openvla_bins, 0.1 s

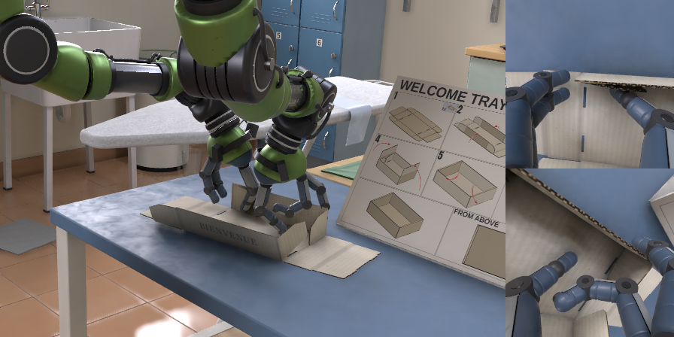R 72 96 1331, 22 90 37, 97 -24 1, 22, tips 0 -23 144, 12 54 147, -12 -22 98. L -40 57 1423, 1 84 54, 79 32 -53, 45, tips 0 31 145, 12 -30 147, -12 -30 147. Base. Camera 504, 5 -95 -30

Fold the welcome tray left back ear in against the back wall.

128 128 128 128 128 128 74 128 128 128 128 129 127 128 128 128 119 122 123 128 128 128 91 128 128 128 128 128 128 128 128 128 128 128 128
